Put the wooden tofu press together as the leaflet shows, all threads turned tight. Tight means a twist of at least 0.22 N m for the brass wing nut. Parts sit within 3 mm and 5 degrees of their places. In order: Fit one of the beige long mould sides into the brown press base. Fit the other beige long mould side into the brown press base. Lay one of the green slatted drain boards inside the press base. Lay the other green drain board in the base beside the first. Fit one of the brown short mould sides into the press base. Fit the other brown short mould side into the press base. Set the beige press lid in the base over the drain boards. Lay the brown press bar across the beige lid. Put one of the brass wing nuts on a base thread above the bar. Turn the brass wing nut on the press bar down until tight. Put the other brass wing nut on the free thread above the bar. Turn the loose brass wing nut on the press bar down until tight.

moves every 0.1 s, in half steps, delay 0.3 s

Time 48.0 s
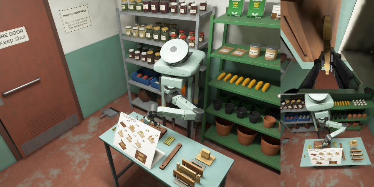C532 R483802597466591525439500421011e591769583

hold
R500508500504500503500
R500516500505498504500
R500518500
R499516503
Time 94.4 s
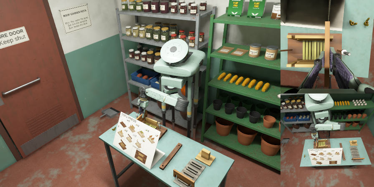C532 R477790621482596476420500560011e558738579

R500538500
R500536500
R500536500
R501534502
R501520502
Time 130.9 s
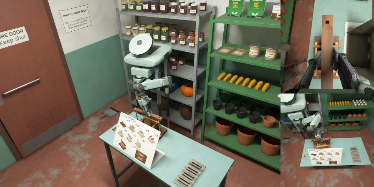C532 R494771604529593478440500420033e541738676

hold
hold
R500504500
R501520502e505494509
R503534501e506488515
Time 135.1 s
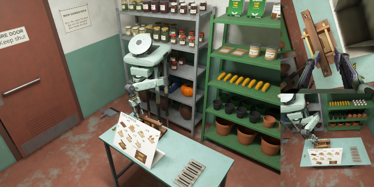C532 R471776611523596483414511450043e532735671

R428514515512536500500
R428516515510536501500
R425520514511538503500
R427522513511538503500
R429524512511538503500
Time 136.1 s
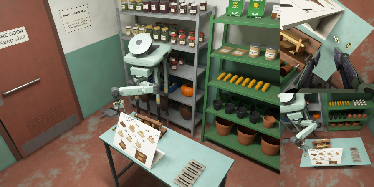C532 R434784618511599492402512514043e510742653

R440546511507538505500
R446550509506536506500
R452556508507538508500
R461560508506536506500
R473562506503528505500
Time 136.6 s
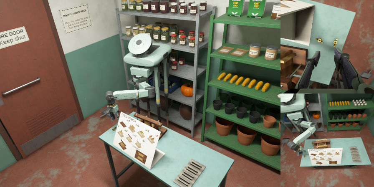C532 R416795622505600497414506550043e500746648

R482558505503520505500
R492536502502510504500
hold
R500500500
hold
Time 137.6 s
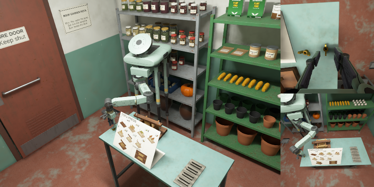C532 R407811623500600500430500571043e495757644

R502532499
hold
hold
hold
R498500501500500500460
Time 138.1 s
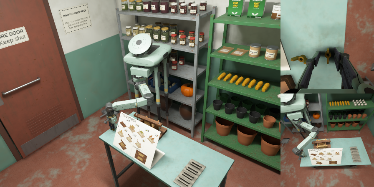C532 R408822622501600500429500570043e496762643

R498500501500500500460
R500500500500500500460
R500500500500500500463
hold
R500500500
hold
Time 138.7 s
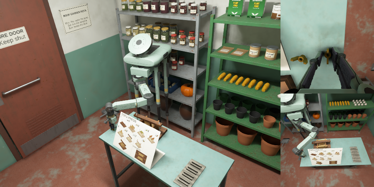C532 R408822622501600500429501570029e496762643

hold
hold
hold
hold
hold
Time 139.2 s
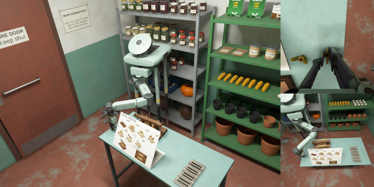C532 R408822622501600500429501570017e496762643

R503470501500496500500
R510440501500492500500
R526416502500484500500
R543412504500476500500
R558412507500472500500
R567416509500472500500e554464527
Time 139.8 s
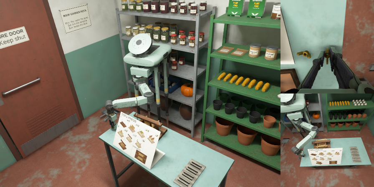C532 R410814622500600500426501567016e496759644

R576418509502470499500
R578424509502472499500
R584428508502470499500
R587432509502470499500
R590442510502470499500
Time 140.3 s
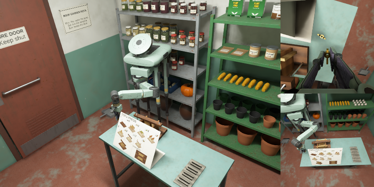C532 R426792624500600499411500546016e509749650

R594448510502470499500
R600462511500472500500
R599478509500474500500
R582506507502478499500
R556524506502486499500e540490547
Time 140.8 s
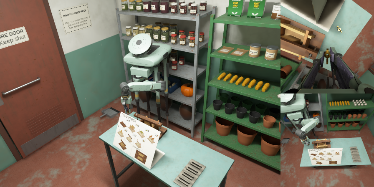C532 R450776626500600500402500521016e526741663

R529524502e520480532
R510508501
hold
hold
R497510499
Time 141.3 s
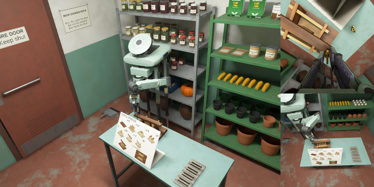C532 R466777628500600500400500508016e539739676

R496518500502500499500
R497520499
R499516498
R500514500
R501516502
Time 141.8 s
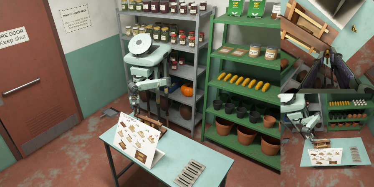C532 R465780628500600501400500508016e539739675

R501516502
R499520498
R499512498
hold
hold
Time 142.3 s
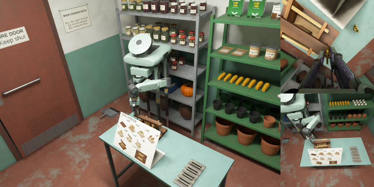C532 R465784628500600501400500508016e539741675

R499504498500542500500
R499504498500586500500e502516495
R499504498500606500500e501510497
R499504498500608500500e500510496
R500504500500606500500e503502501
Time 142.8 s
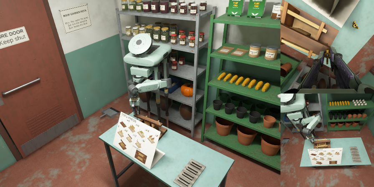C532 R465785628501600501402500518016e540743674

R500504500501608502500e501498502
R500504500501608502500e503496505
R500504500500608500500
R500504500502608499500e500500500
R500504500502606499500e499502498
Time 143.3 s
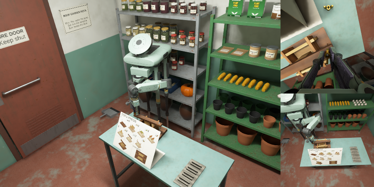C532 R465785628500600500467500594016e540744674

R500504500500608500500e500492504
R500504500502610499500e499500498
R502504499502608499500e500500500
R502504499502608499500e502504499
R502504499502608499500e501498502
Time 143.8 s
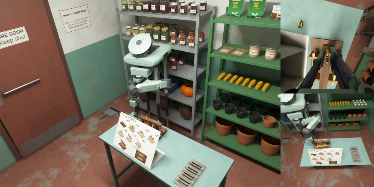C532 R465785628500600500551500586016e540744674

R502504499502608499500e500500500
R502504499502608499500e501506497
R502504499500608500500e500500500
R502504499500608500500
R502504499500606500500e499524489
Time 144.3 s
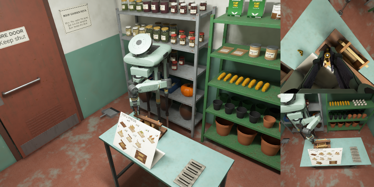C532 R465785628500600500600500507016e540743674

R501504497502580499500
R501504497500548500514
R501504497500522500500
hold
hold
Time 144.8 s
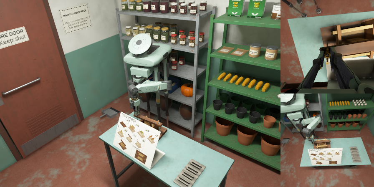C532 R465785628500600500565500424016e540747673

hold
hold
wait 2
R500498500500456500524
R500498500500412500500
R501498502500392500500
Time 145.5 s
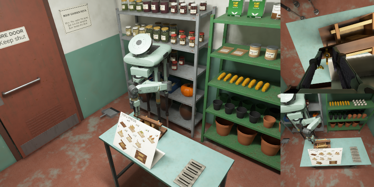C532 R465786628500600500561500421030e540749672

R500498500500390500500e498452522
R500500500500392500500
R500500500499388498500
R500500500500392500500e498484508
R500498500498390501500e498490505
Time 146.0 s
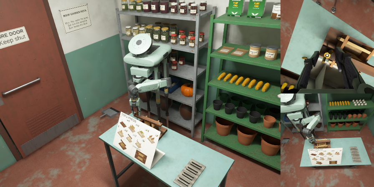C532 R465785628500600501597500478050e540741675

R500500500498390501500e502504499
R500500500499390498500e499500498
R500502500500392500500e500508496
R500500500500392500500e500500500
R500500500500390500500e500500500
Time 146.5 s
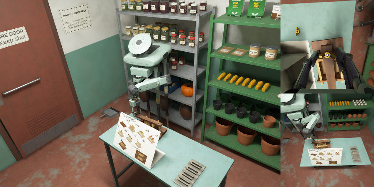C532 R465785628500600500563500577054e539735678

R500500500500392500500e499494503
R500500500500392500500e500502500
R500500500499392498500e501498502
R500500500499388498500e503502501
R500500500500390500500e504506500
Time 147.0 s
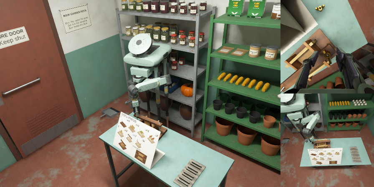C532 R465785628500600501471500596054e539735678

R500500500498390501500e502504499
R500500500500388500500e500502500
R500500500500392500500e498496501
R500500500500390500500e500500500
R500500500499392498500e498496501
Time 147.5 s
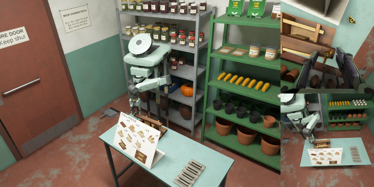C532 R465785628500600500404500527054e539736678

R500500500499388498500e500500500
R500500500500390500500e501498502
R500500500500392500500e503508496
R500500500500388500500e500498500
R500500500500390500500e500502500
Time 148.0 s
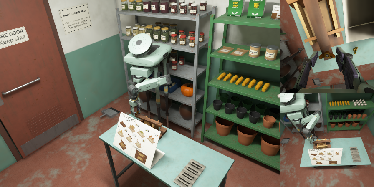C532 R465785628501600500425501434054e539735678

R500500500500390500500e500494504
R500500500500396500500e499494503
R500500500499432498500
hold
R500500500500496500500
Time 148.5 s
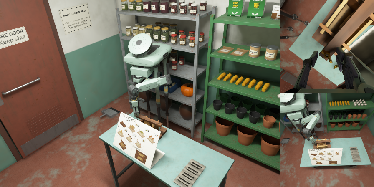C532 R465785628500600500514500401054e539735678

R500498500500500500460
R500500500500500500460
R500500500500502500460
R500500500500502500460
R500500500500500500460
